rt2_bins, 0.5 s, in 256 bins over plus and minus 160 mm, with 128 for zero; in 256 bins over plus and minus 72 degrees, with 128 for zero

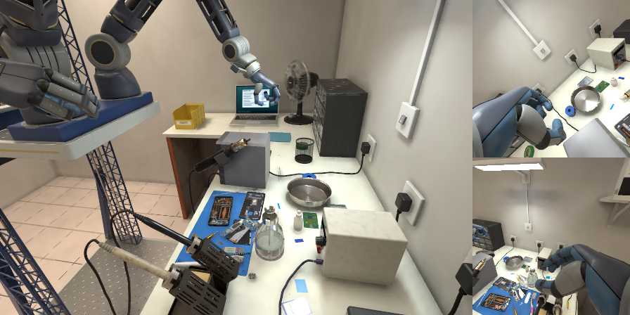R 522 -358 444, 13 71 -69, 99 -9 9, 24, tips 13 21 105, 20 58 105, 5 58 105, -9 34 55. L 745 155 313, 0 -16 -99, -100 0 0, 11, tips 14 -23 91, 14 -56 91, 6 -37 62, -9 -34 55. Camera 813 -630 516, -21 87 -45, 98 20 -6

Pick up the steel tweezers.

0 128 128 128 128 128 128 179 128 128 128 128 128 128 128 128 128 128 128 128 158 216 91 108 128 133 219 128 128 128 128 128 128 128 128 128 128 128 128
